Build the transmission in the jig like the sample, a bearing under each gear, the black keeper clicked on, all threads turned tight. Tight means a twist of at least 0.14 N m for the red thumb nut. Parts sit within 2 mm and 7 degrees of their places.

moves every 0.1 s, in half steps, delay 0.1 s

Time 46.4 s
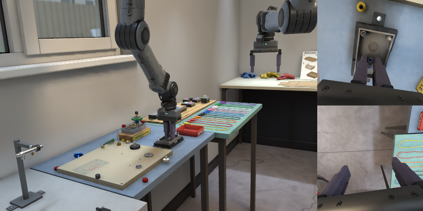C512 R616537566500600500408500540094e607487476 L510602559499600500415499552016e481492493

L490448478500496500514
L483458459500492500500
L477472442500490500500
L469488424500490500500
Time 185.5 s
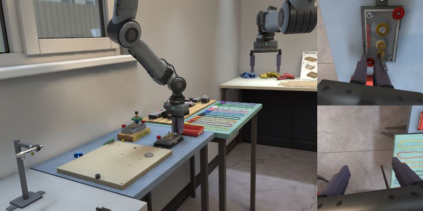C512 R616537566500600500408500540094e607487476 L519600563500600500431500572017e472488516

L501500502500604500500
L501498502500606500500
L500498500500606500500
L502500499500606500500
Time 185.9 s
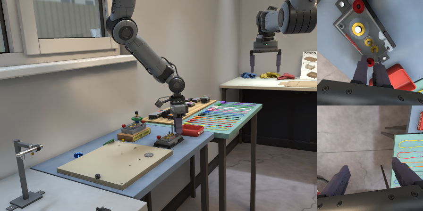C512 R616537566500600500408500540094e607487476 L519600564500600500503500600016e469483527

L502500499500606500500
L502500499500598500510
L501500497500562500507
L501498497502516499500
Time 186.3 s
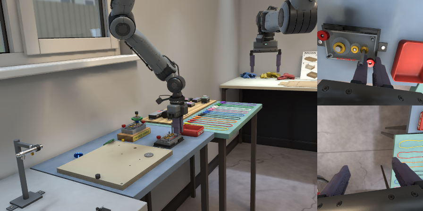C512 R616537566500600500408500540094e607487476 L519600564500600500570500571016e470479535

L501498497502460499500
L500500500500414500500
L500502500500396500500
L500500500500394500500
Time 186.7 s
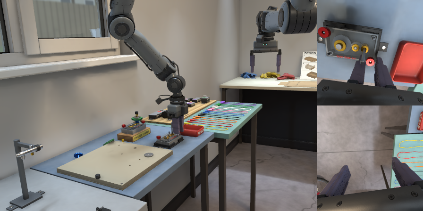C512 R616537566500600500408500540094e607487476 L520600564500600501538499593023e469482528

L500500500500394500500
L500500500500394500500
L500500500500394500500
L498500501500402500476
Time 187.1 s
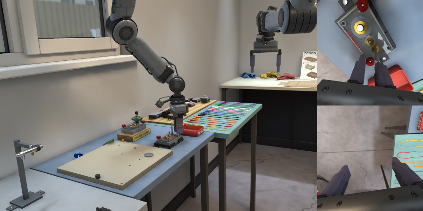C512 R616537566500600500408500540094e607487476 L520600563500600500458500591023e471487518

L498502501500438500500
L500502500501484502500
L501500502501540502500
L501498502500586500500
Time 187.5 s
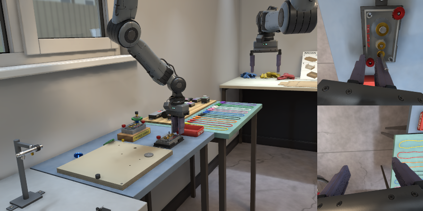C512 R616537566500600500408500540094e607487476 L520600563499600500431499573023e472488516

L498498501499604498500
L500500500500606500500
L500500500500606500500
L500500500498606501500
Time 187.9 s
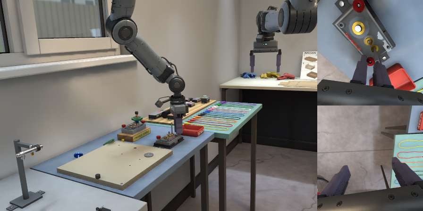C512 R616537566500600500408500540094e607487476 L520600564499600501503499600018e469483527

L500500500500606500500
L500500500500598500510
L500500500500562500506
L500500500500516500500
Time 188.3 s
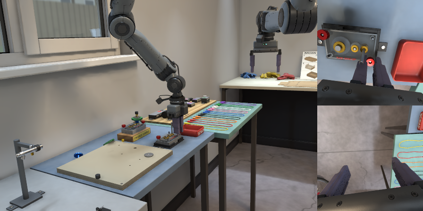C512 R616537566500600500408500540094e607487476 L519600564500600501571499571018e469479535

L500500500500458500500
L500500500500414500500
L501500497500396500500
L502500499500394500500
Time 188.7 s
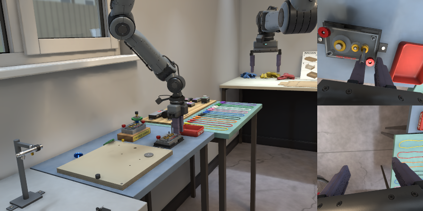C512 R616537566500600500408500540094e607487476 L519600564500600501538500593024e469482529

L500500500500394500500
L500500500500394500500
L499502498500394500500
L500502500500402500476
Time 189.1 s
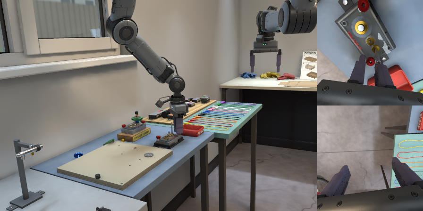C512 R616537566500600500408500540094e607487476 L520600564500600500457500590024e471487518

L498500501500438500500
L498500501501484502500
L500500500501542502500
L501500502502588499500
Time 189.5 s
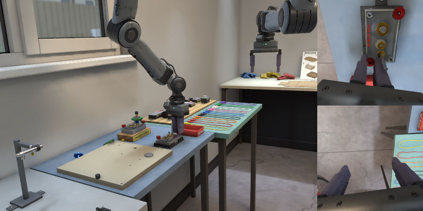C512 R616537566500600500408500540094e607487476 L519600563499600500431499572018e472488516

L501500502500604500500
L500500500500606500500
L502500499500606500500
L500500500500606500500
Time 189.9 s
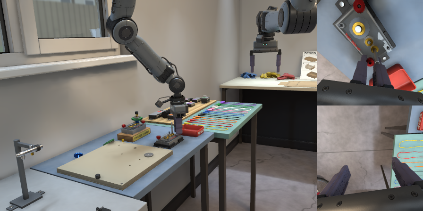C512 R616537566500600500408500540094e607487476 L519600564500600501503499600017e470483527

L502500499500606500500
L500500500500598500500
L500500500500560500500
L500500500500520500500
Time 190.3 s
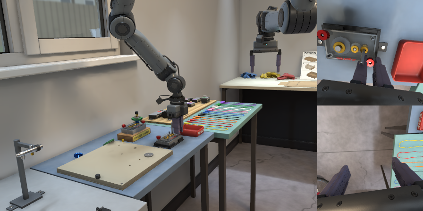C512 R616537566500600500408500540094e607487476 L519600564500600501570500571017e470479535

hold
hold
L500500500500500500510
L500500500500494500506
L500500500500458500500
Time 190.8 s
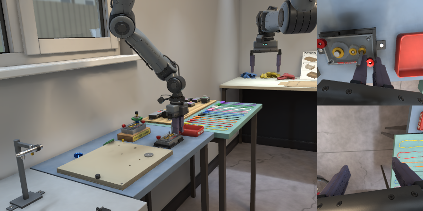C512 R616537566500600500408500540094e607487476 L519600564500600501573500569017e470479535

L500500500500416500500
L501500497500396500500
L501500497500394500500
L500500500500394500500
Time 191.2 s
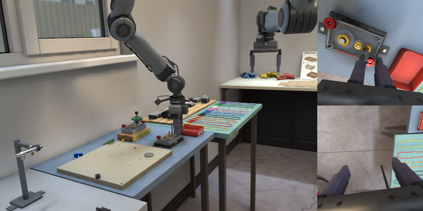C512 R616537566500600500408500540094e607487476 L520600563500600500518500598023e470484526

L501500502500394500500
L500500500500394500500
L500500500500402500476
L499502498501438502500
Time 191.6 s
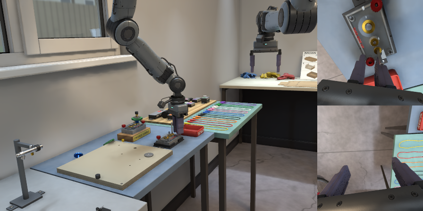C512 R616537566500600500408500540094e607487476 L520600564500600500440500580023e472488516

L500500500501484502500
L501500502500542500500
L499500503500586500500
L500500500502604499500
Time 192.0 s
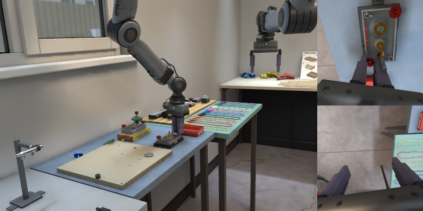C512 R616537566500600500408500540094e607487476 L519600563499600500445500583018e471487519

L500500500502608499500
L502500499500606500500
L502500499500606500500
L502500499500606500500
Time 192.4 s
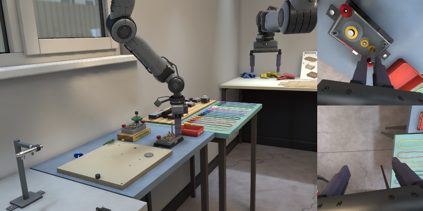C512 R616537566500600500408500540094e607487476 L519600564500600501523500597018e469482530

L502500499500598500510
L502500499500562500506
L501500497500516500500
L500500500500458500500
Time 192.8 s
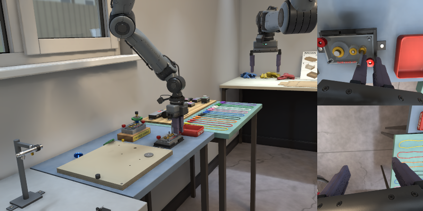C512 R616537566500600500408500540094e607487476 L520600564500600500573500568028e470479535

L498500501500414500500
L500500500500396500500
L500500500501394502500
L500500500501394502500
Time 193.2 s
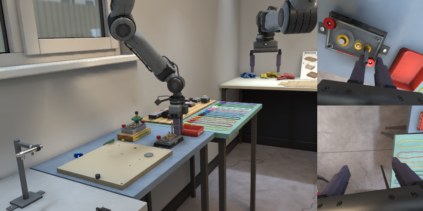C512 R616537566500600500408500540094e607487476 L520600563500600500518500598024e470483527

L500500500500394500500
L499500498500394500500
L498500501500402500476
L500500500500438500500
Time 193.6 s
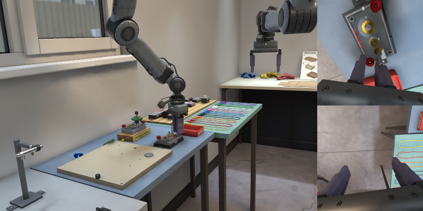C512 R616537566500600500408500540094e607487476 L519600563500600500441500580024e472488516

L500500500501484502500
L501500502503542501500
L501500502502586499500
L500500500499604498500
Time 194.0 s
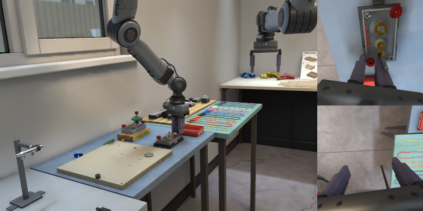C512 R616537566500600500408500540094e607487476 L519600564499600501445499583018e471487519

L500500500500606500500
L500500500500606500500
L502500499500606500500
L502500499500606500500
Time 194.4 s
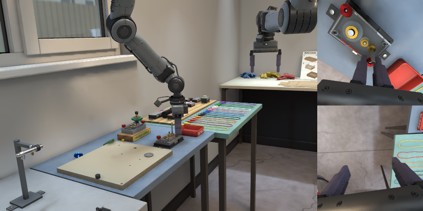C512 R616537566500600500408500540094e607487476 L519600564500600501524499597018e469482530

L502500499500598500510
L501500497501562502506
L499500498500516500500
L500500500500460500500
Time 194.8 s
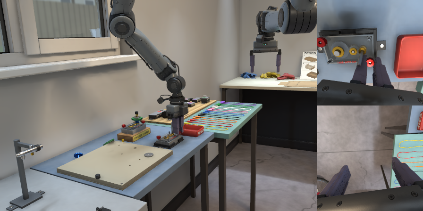C512 R616537566500600500408500540094e607487476 L520600563500600501573500568027e470479535

L498500501500414500500
L502500499500396500500
L502500499500394500500
L500500500500394500500
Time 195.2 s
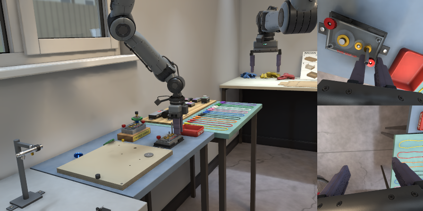C512 R616537566500600500408500540094e607487476 L520600563500600500518500598024e470483527

L500500500500394500500
L500500500500394500500
L500500500501402502476
L497502499501438502500
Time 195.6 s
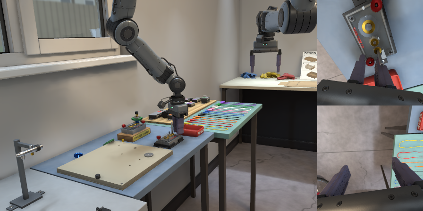C512 R616537566500600500408500540094e607487476 L520600564500600500440500580024e472488516

L498502501500484500500
L499500503500542500500
L501498502500586500500
L503498501500604500500
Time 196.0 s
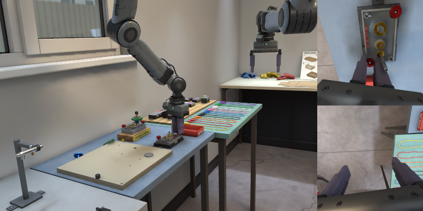C512 R616537566500600500408500540094e607487476 L519600563499600500445500583018e471487519

L502500499500606500500
L502498499500606500500
L502498499500606500500
L502500499500606500500
